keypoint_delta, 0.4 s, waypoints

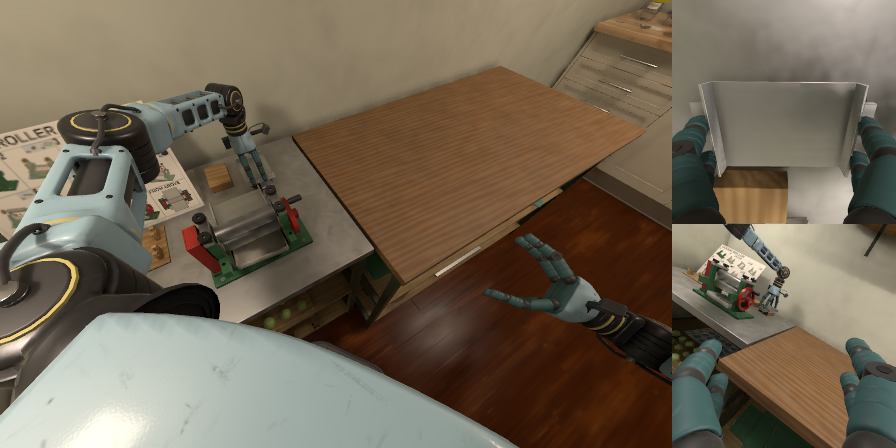R 353 426 179, -79 1 61, 54 -45 71, 112, tips 18 -65 131, 19 65 131, -19 65 131, -19 -65 131. L -280 514 574, 0 100 0, 49 0 -87, 112, tips 19 72 127, 19 -73 127, -19 -73 127, -19 72 128. Base. Head 23 56. Camera 561, 0 83 56, 100 0 0

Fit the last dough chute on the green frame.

R500500500i500500500m500500500r500500500 L501485499t500463506i500560504m500559504r500441503 B500500500
